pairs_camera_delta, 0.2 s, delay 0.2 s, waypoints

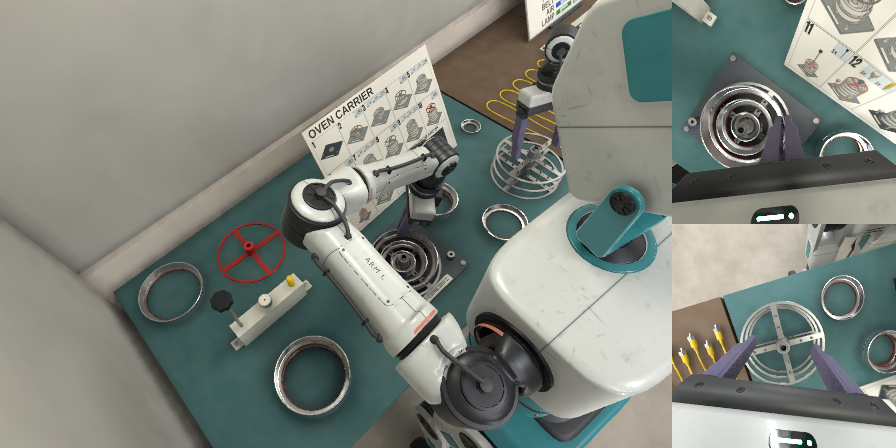R 503 -193 1028, 14 69 71, -95 29 -9, 102. L 160 14 985, -12 54 83, 5 -83 55, 5. Base. Camera 895, -8 -55 -83

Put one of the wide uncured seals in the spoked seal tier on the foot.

R: position x=+1 y=+5 z=+8 rotation rx=+0.1 ry=-0.1 rz=+0.1 grip=-44 | L: position x=+1 y=+4 z=+7 rotation rx=+0.3 ry=+0.1 rz=+0.2 grip=-4 | base forward=-1 left=+0 turn_left=+0.0
